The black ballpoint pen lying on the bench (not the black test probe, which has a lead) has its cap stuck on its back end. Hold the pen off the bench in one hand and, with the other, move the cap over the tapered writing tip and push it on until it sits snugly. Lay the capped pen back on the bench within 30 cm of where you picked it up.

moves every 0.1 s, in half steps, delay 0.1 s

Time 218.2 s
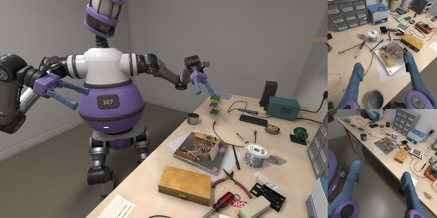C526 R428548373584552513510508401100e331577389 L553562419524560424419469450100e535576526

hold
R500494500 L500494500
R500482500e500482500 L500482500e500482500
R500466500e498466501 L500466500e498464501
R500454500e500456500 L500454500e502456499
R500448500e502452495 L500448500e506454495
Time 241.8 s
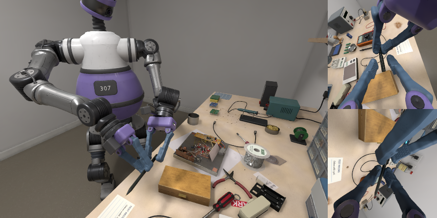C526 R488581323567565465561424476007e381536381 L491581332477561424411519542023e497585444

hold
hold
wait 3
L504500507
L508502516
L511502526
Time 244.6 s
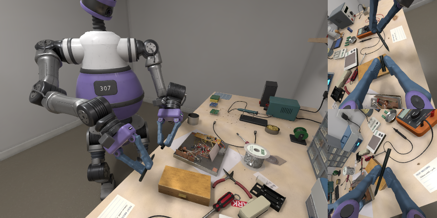C526 R487581323567565465434574512007e385551389 L499582350477561424411519542009e501590459

R500500500518518491500
R500500500507508496500
hold
R500500500500500500500
hold
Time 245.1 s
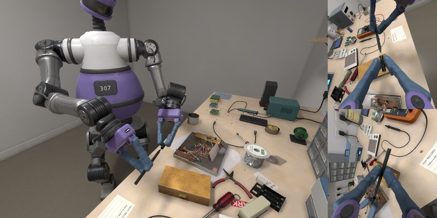C526 R487581323567565464439576524007e386552390 L499582350477561424411519542009e501590459

hold
L499498498500498500500
L496496496498498501500
L491496487
L489498478
L488498475
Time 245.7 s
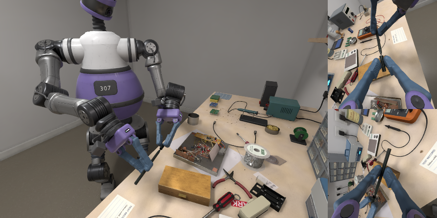C526 R487581323567565464439576524007e386552390 L497582346477561424411519541009e500590457

L488498475
L488498477
L490498476
L490498480
L492498484
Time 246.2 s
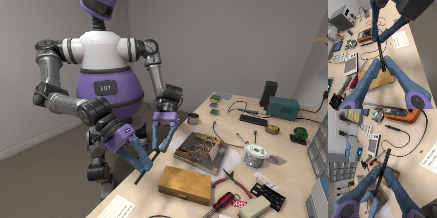C526 R487581323567565464439576524007e386552390 L494581341477561424411519541009e498588451

L493498486
L493498486
R507500510502498499500 L493498486
L493496486
L494496487
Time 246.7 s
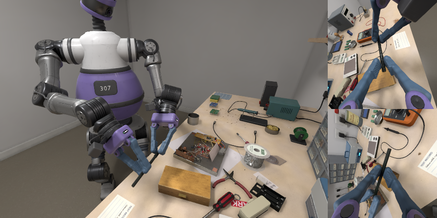C526 R486581322566565463439576524007e385551390 L493581339478562424411519541009e498588449

L495498489
hold
hold
L497498499
L500498504
L502498508
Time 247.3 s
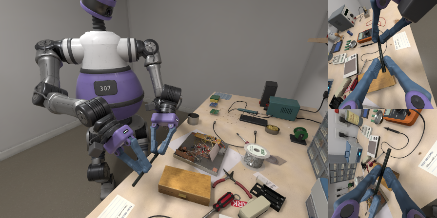C526 R487581322567565464439576524007e386551390 L494581339478561424411519541009e498588450

L504500507
R504502504 L504500507
L503500505
L500500504
hold
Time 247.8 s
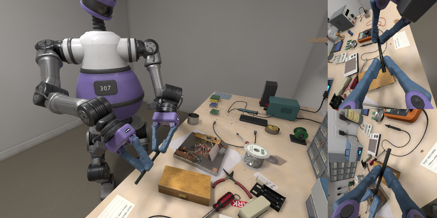C526 R488581324567565465439576524007e386552390 L494581341478560424411519541009e498588451

hold
R499500498500500500521
hold
hold
hold
R498498501
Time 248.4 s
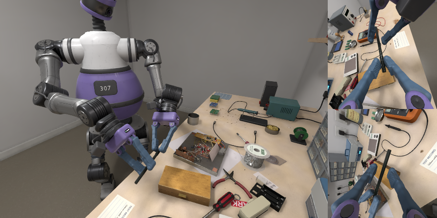C526 R488581323567565465439576524028e386552390 L494581341477561424411519541009e498589452

R482484509 L499500498
R464466518 L504500498
R450452525 L522500509500496500500
R445446529500500500532 L550500524501494502500e526502521
R451452527 L572500538503492501500e537502531
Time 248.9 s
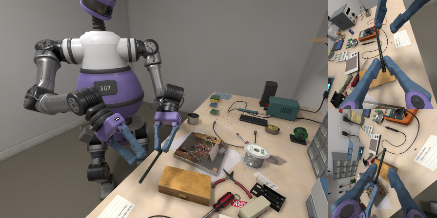C526 R478572329567565465439576524028e374556388 L500581343479561423410518539009e501589454

R463464520 L587500546504490503500e538500537
R480482510 L591500553504488503500
R495494503 L590500556504488503500
L589502559504488503500
L588502561504488503500
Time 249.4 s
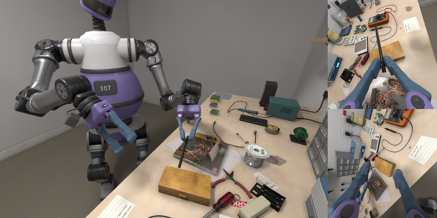C526 R472567331567565465439576524060e369557387 L524581358485562423406515530009e510589465

L586502565503488501500
L584502566501488502500e527496549
L583504568502488504500
L582506571504486504500
L577506574504486503500
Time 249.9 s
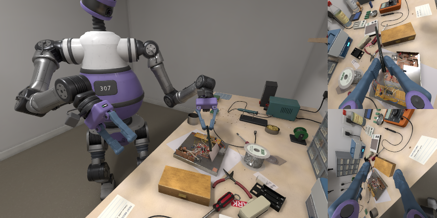C526 R473567331567565465439576524060e369557387 L547582377492564423402511519009e516588478

L575508575504486503500
L573512576504486503500
L572516578504486504500
L567520581503484505500
L564526580502484504500
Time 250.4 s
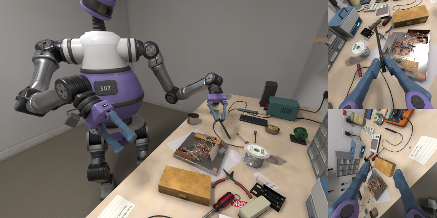C526 R473567331567565465439576524060e369557387 L567585399500566425400507506009e517587490

L560536582502484504500
L557544579503482505500
L551554575504482504500
L545564569504482504500e480502532
L537572557503482505500
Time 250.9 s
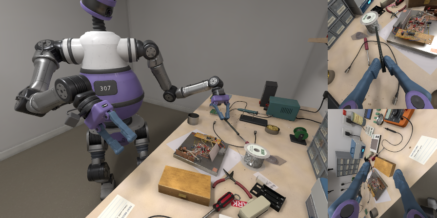C526 R473567331567565465439576524060e369557387 L583601422510568427401502488009e512587499

L527576545502484504500
L515566526501490502500
L506548513501494502500
L502528504
L500514500
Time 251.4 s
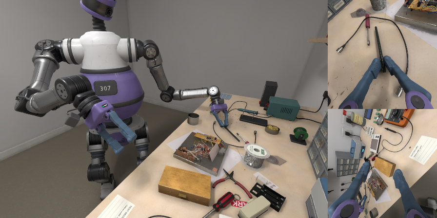C526 R473567331567565465439576524060e369557387 L586614427514568428402500481009e507589501

hold
hold
L499500498500500500510
L500500500500500500507
hold
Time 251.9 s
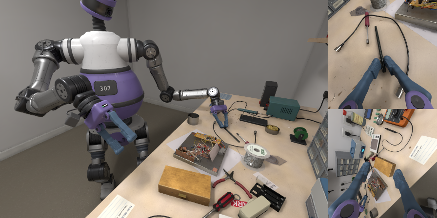C526 R472567331567565465439576524060e369557387 L586614427514568428402500481018e507589500

L502502499
L500498500
L499484498
L500464500
L499442507
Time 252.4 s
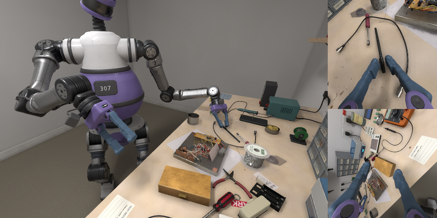C526 R473567331567565465439576524060e369557387 L586611427514568428402500481016e508589501

L497424517
L494416529
L493416539500502500540
L493430535500502500540
L494448525500500500540
